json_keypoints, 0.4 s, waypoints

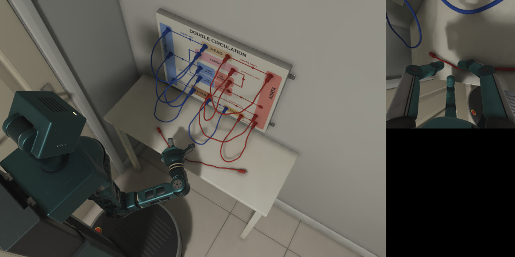R 410 29 34, 43 63 -64, -44 -47 -77, 32, tips 0 -24 153, 22 13 153, -20 12 153. Base. Camera 30 -455 1262, 37 33 -87, 64 -76 -2
{"arm": {"points": [358.4, -47.3, 111.3, 421.9, 41.2, 54.5, 399.0, 16.5, 14.5], "thumb": [0.0, -24.1, 152.7], "index": [22.3, 12.9, 152.9], "middle": [-20.4, 11.8, 152.7]}, "base": [0.0, 0.0, 0.000]}

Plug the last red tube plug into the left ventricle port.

{"arm": {"points": [351.1, -34.5, 140.7, 406.3, 67.6, 93.6, 380.8, 30.4, 37.7], "thumb": [0.0, -34.0, 152.7], "index": [30.3, 17.3, 152.8], "middle": [-29.7, 17.4, 152.7]}}
